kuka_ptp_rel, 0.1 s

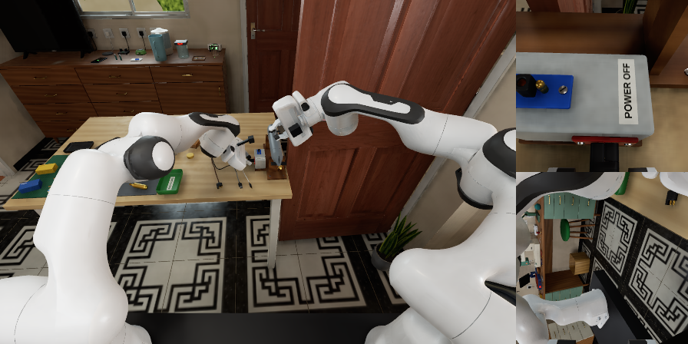R joints -51 71 89 108 -14 50 -169, 632 -60 294, -20 85 -48, 20 -44 -87, 30. L joints 4 61 20 71 42 43 77, 791 46 48, 6 -73 -68, -100 -8 0, 30. Camera -80 0 742, 75 0 -66, 0 -100 0

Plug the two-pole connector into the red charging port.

L: PTP_REL {A1 -0.03, A2 -0.15, A3 0.02, A4 0.16, A5 0.03, A6 -0.02, A7 0.00}
L: GRIP(32.8)
